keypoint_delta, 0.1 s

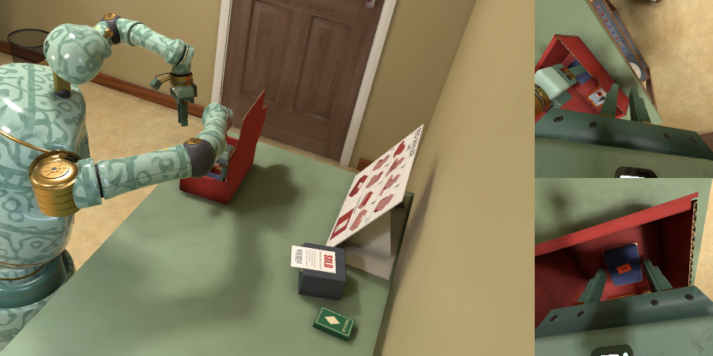R -17 1041 1378, 0 100 -1, -94 0 34, 65. L -126 934 1507, 12 98 -17, -36 20 91, 21. Base. Camera 1830, 9 59 80, 99 -15 0

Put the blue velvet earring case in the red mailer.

R499442497501499500502500502 L499499500501500499501500499 B500500500
